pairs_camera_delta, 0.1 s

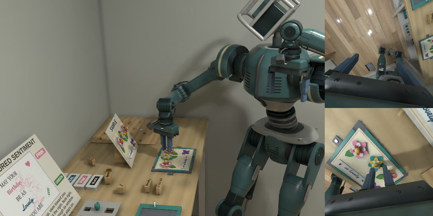R 20 183 1727, 4 94 34, -76 -19 62, 23. L 410 -46 1257, 4 94 33, -65 -22 73, 110. Base. Camera 790, -4 -94 -33

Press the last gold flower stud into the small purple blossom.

R: position x=-3 y=-27 z=+38 rotation rx=+0.1 ry=+1.4 rz=+0.5 | L: position x=+0 y=+0 z=+1
